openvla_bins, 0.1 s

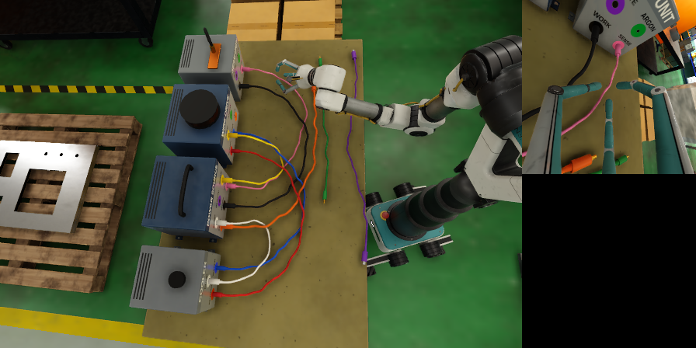R 79 -398 1202, -51 -30 80, 37 -92 -10, 34, tips 0 -24 199, 20 12 199, -20 12 199. Base. Camera 1089, -12 -32 -94

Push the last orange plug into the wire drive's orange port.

136 132 126 129 135 141 50 128 128 128 128 128 128 128 128 128 128 128 128
